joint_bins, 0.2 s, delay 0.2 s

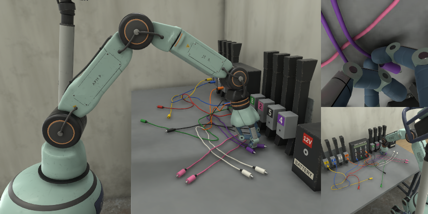R joints 1 25 88 -12 41 34, 586 -42 4, 25 -14 -96, 85 -43 29, 13, tips 0 28 102, 9 0 135, -5 -2 134. Torso joints 140. Base. Camera 199 -788 447, 9 94 -33, 99 -12 -6

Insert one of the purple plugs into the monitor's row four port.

128 120 130 129 134 126 28 128 128 128 128 128 128 128 128 128 128 128 128 128
